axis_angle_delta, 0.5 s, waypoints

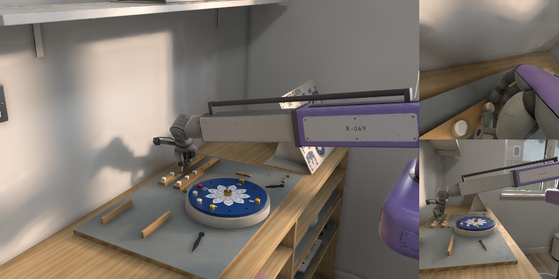R 873 -128 24, 0 0 -100, 56 -83 0, 4, tips 17 32 104, 19 64 104, 6 37 86, -9 31 78, -19 32 70. Base. Camera 25 979 650, 52 -79 -34, -83 -55 1

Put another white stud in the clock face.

position: 0.0 -0.1 -0.2; gripper: 0.0; thumb: 0.0 0.5 0.0; index: 0.0 -0.5 0.0; middle: 0.0 0.0 0.0; ring: 0.0 0.0 -0.1; little: 0.0 0.0 0.0
base: 0.0 0.0 0.0
